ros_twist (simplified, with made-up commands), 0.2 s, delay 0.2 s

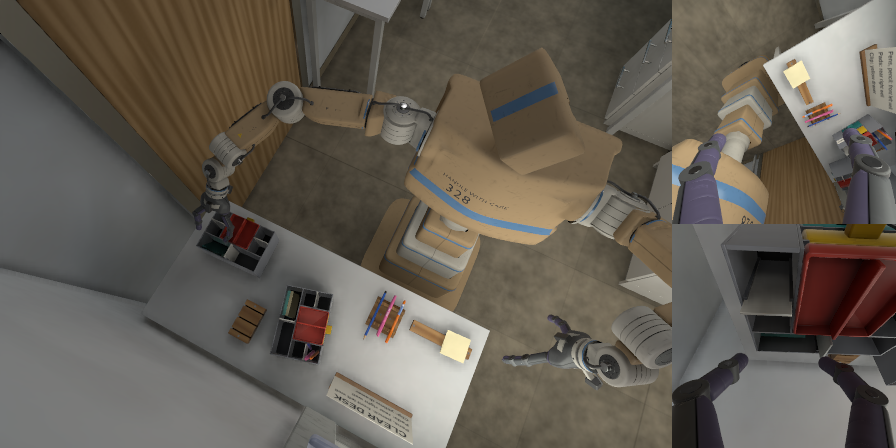R 456 -675 144, 61 3 -79, -4 100 0, 79, tips 0 -48 146, 0 47 147. L 370 211 384, -9 -27 -96, 90 -43 3, 126, tips 0 75 146, 0 -74 147. Base. Camera 592 -175 1316, -27 -14 -95, -45 89 0

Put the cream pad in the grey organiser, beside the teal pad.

right_twist: {linear: {x: 0.002, y: -0.001, z: -0.001}, angular: {x: 0.00, y: 0.00, z: 0.00}}
right_gripper: {position: 0.079}
right_thumb: {thumb_x: 0.000, thumb_y: 0.000, thumb_z: 0.000}
right_index: {index_x: 0.000, index_y: 0.000, index_z: 0.000}
left_twist: {linear: {x: 0.000, y: 0.000, z: 0.000}, angular: {x: 0.00, y: 0.00, z: 0.00}}
left_gripper: {position: 0.126}
left_thumb: {thumb_x: 0.000, thumb_y: 0.000, thumb_z: 0.000}
left_index: {index_x: 0.000, index_y: 0.000, index_z: 0.000}
cmd_vel: {linear: {x: 0.000, y: 0.000}, angular: {z: 0.00}}
